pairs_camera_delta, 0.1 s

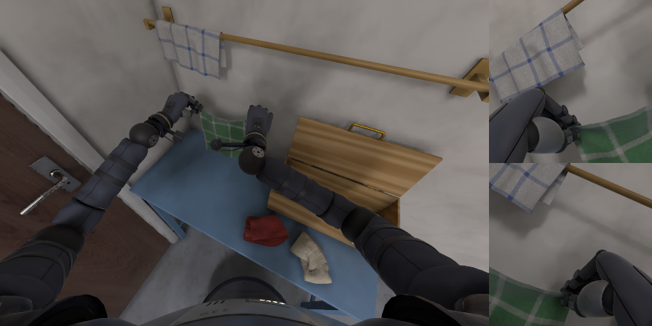R 28 -151 631, 1 -22 98, 19 -96 -21, 0, tips 14 40 125, 20 52 126, 3 51 126, -12 47 121, -28 49 109. L -167 -196 666, 42 -12 90, -19 96 22, 0, tips 16 -44 124, 22 -55 127, 4 -47 126, -13 -47 122, -28 -49 109. Base. Head 0 52. Camera 719, 0 -61 -79

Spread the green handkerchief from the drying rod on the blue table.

R: position x=-3 y=-3 z=+23 rotation rx=-3.5 ry=-1.1 rz=+0.2 thumb thumb_x=+3 thumb_y=+19 thumb_z=-7 index index_x=-1 index_y=-13 index_z=-4 middle middle_x=+1 middle_y=-5 middle_z=-3 ring ring_x=+0 ring_y=+0 ring_z=+0 little little_x=+0 little_y=+0 little_z=+0 | L: position x=-5 y=-2 z=+23 rotation rx=-3.5 ry=-1.4 rz=-0.2 thumb thumb_x=+0 thumb_y=-14 thumb_z=-6 index index_x=-2 index_y=+12 index_z=-4 middle middle_x=+0 middle_y=+4 middle_z=-2 ring ring_x=+0 ring_y=+0 ring_z=+0 little little_x=+0 little_y=+0 little_z=+0 | base forward=+0 left=+0 turn_left=+0.0
